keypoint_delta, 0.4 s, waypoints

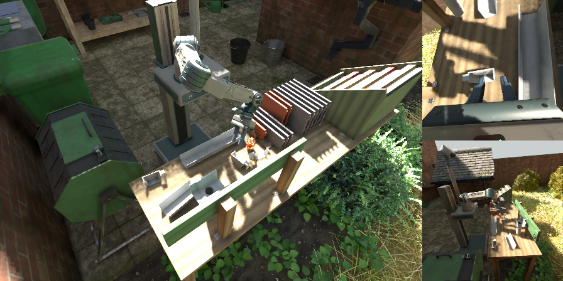R 136 859 747, -30 79 -54, -67 23 71, 32. Base. Camera 965, 1 75 66, 100 -1 0

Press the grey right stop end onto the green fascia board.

R499519497500501499500501499 B500500500
